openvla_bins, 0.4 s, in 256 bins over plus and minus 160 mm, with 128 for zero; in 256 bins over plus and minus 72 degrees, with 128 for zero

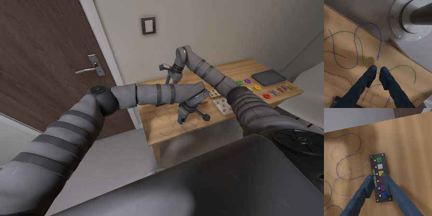R 27 -106 724, -35 68 65, -33 -74 59, 16. L 114 74 634, -7 53 85, -74 54 -40, 7. Camera 618, 0 -59 -80

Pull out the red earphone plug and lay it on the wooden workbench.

129 134 138 128 128 128 33 128 136 139 128 128 128 17
